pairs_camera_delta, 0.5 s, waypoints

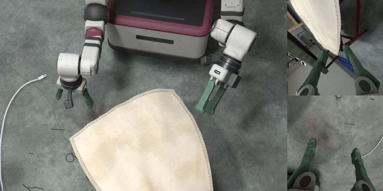R -238 13 1316, -7 50 86, -96 -27 8, 100. L 175 34 1071, -44 88 19, 56 10 82, 46. Camera 1297, -1 -48 -88

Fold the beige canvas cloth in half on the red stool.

R: position x=+0 y=+0 z=+0 | L: position x=+1 y=+4 z=+15 rotation rx=-2.5 ry=+6.5 rz=+4.4
